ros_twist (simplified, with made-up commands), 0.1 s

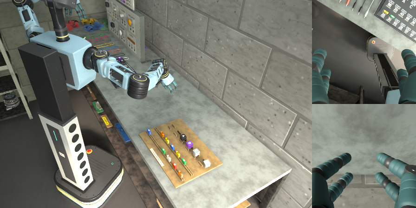R 390 -474 958, 43 -14 -89, 39 92 4, 38, tips 19 -27 131, 19 27 131, -19 27 131, -19 -27 131. L 402 270 1261, 0 0 -100, 0 -100 0, 112, tips 19 66 131, 19 -66 131, -19 -66 131, -19 66 131. Base. Camera -733 -1023 1828, 67 39 -63, 51 -86 1

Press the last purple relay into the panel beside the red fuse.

right_twist: {linear: {x: -0.087, y: -0.159, z: 0.000}, angular: {x: -0.04, y: -0.01, z: -0.74}}
right_gripper: {position: 0.038}
right_thumb: {thumb_x: 0.000, thumb_y: 0.000, thumb_z: 0.000}
right_index: {index_x: 0.000, index_y: 0.000, index_z: 0.000}
right_middle: {middle_x: 0.000, middle_y: 0.000, middle_z: 0.000}
right_ring: {ring_x: 0.000, ring_y: 0.000, ring_z: 0.000}
left_twist: {linear: {x: 0.000, y: 0.000, z: 0.000}, angular: {x: 0.00, y: 0.00, z: 0.00}}
left_gripper: {position: 0.112}
left_thumb: {thumb_x: 0.000, thumb_y: 0.000, thumb_z: 0.000}
left_index: {index_x: 0.000, index_y: 0.000, index_z: 0.000}
left_middle: {middle_x: 0.000, middle_y: 0.000, middle_z: 0.000}
left_ring: {ring_x: 0.000, ring_y: 0.000, ring_z: 0.000}
cmd_vel: {linear: {x: 0.000, y: 0.000}, angular: {z: 0.00}}
